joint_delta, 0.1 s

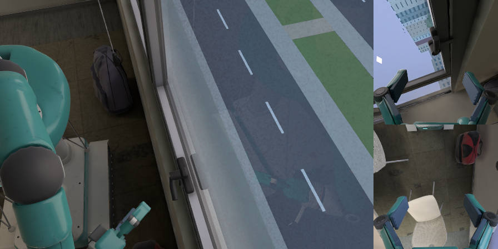R joints -34 52 49 -16 91 35, 536 48 1039, 0 0 -100, 0 100 0, 96. L joints 19 62 89 -72 108 -126, 357 477 832, -69 71 -13, -18 -34 -92, 96. Torso joints 494. Camera 571 554 1539, -52 9 -85, 17 99 0

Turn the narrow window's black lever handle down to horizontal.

done
